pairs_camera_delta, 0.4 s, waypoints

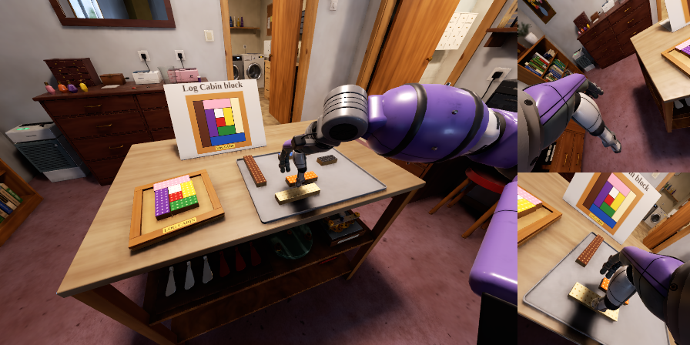R 91 7 476, 1 80 59, -36 -55 75, 53, tips 15 13 124, 24 81 125, 7 81 125, -10 40 66. L -481 115 63, 0 79 61, 58 49 -65, 96, tips 15 12 123, 21 -106 124, 4 -106 125, -12 -107 122. Base. Head -35 37. Camera 376, 0 -79 -61

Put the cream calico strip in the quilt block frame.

R: position x=+26 y=+10 z=+5 rotation rx=+1.0 ry=+0.4 rz=+0.6 grip=+1 thumb thumb_x=+0 thumb_y=+0 thumb_z=+1 index index_x=+0 index_y=+1 index_z=+0 middle middle_x=+0 middle_y=+0 middle_z=+0 ring ring_x=+0 ring_y=+0 ring_z=+0 | L: position x=+0 y=+0 z=+0 rotation rx=-0.1 ry=-0.1 rz=+0.0 | base forward=+0 left=+0 turn_left=+0.0
